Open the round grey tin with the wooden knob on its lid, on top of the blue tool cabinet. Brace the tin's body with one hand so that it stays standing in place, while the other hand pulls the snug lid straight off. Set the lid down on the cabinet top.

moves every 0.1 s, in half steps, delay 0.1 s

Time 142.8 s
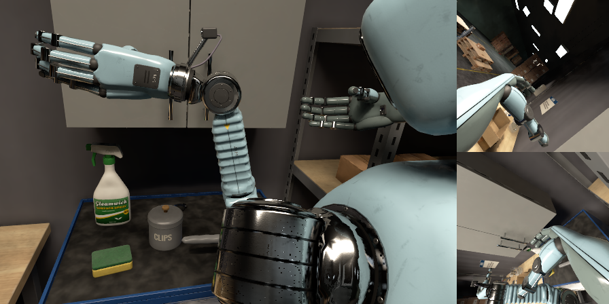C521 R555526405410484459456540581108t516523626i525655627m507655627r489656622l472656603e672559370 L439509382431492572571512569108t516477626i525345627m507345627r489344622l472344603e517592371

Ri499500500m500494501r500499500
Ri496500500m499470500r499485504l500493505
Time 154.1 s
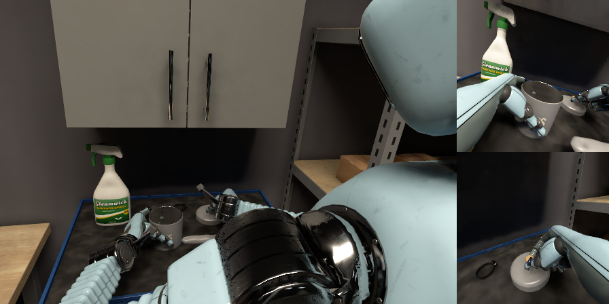C521 R496635463441575530545500589000t518572627i517603627m506562580r490565558l478563551e575596384 L462635426569559543548507413091t516465630i525357628m507357627r489362623l472359606e454600300

Rt497508497i502489497
R500504500t497510496i502488497
Rt497511496i502487497
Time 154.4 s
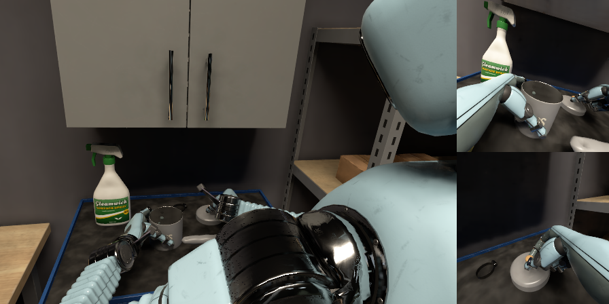C521 R496635463441575530545500589000t519572627i517603627m506562580r490565558l478563551e575596384 L462635426569559543548507413091t516465630i525357628m507357627r489362623l472359606e454600300

Rt498508497i502489497m501499497 Lt501494501i499507501m500505501r500501500
R500502500t499503499i500496499m500500499 Lt500498500i500502500m500502500
R500500500t500499500i500501500m500500499l500500501 Lt500501500i500499500m500499500r500499500l500499500
R500498500t500496500i500503500m500500499l500500501 L498500500t500504498i500497500m500496500r500496500l500497500
R500494500t500496502i500505500l501500500 L496500499t500504498i500495500m500495500r500495500l500494500
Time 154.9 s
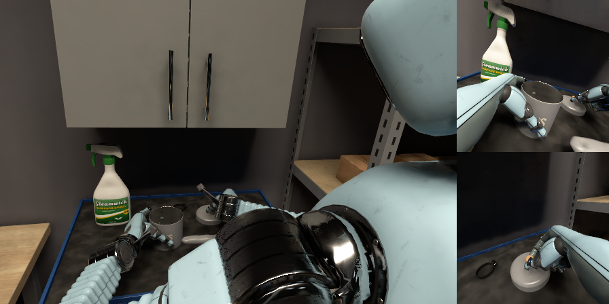C521 R496635463441575529545500589000t519572627i517604627m506562581r490565558l478563551e575596384 L462635427569559543548507413093t516466629i525356627m506357627r489362623l472359606e454600300

R502486500t499487500i500516500m501503500r501497504l502498504 L494498499t500511497i500492500m500488500r500488500l499483493
R502478498t498490500m501505502r500499504l501500504 L492496499t500511497i500490500m500491500l500489497
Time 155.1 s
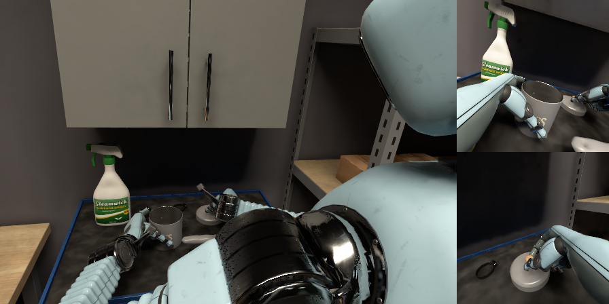C521 R496635463441575529545500589000t519569627i517606627m506561580r490565558l478563552e575596384 L461635427569559543548507413098t516468629i525354627m507354627r489360623l472357606e453600300

R503470496t497489499i500509500m501505501r500499509l501499507 L485488492t500508499i500494500r500491499l500493497
R505460495t498498500m500504501r500500507l501500504e512492514 L476474482t500503500r500493499l501502502
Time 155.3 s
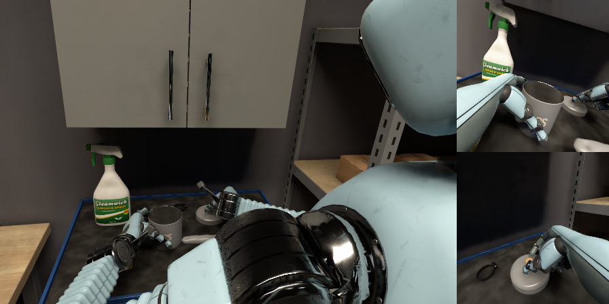C521 R497633463441575530545500589009t519563628i516615627m506563580r490563560l479561553e575596384 L461634427569559543548507413108t516474627i525349627m507347628r489353623l471346603e453599300

R507452491t499503499r500500504l501500503e516492517 L466454473497494504500l501501501
R510450485t500504498i500499500m500501500r500500503l501500502e516496513 L461438466495490505500r500497500
